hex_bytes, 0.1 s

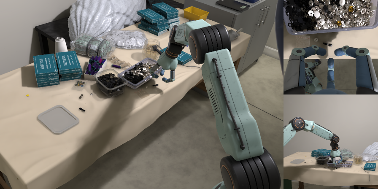R 139 745 1088, -20 96 17, 94 15 29, 23, tips 0 -21 132, 16 9 131, -16 10 131. Camera 796, 4 62 79, 100 -7 0

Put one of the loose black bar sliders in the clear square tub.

8047F58667E97E08B6D09800800800800800800800800800
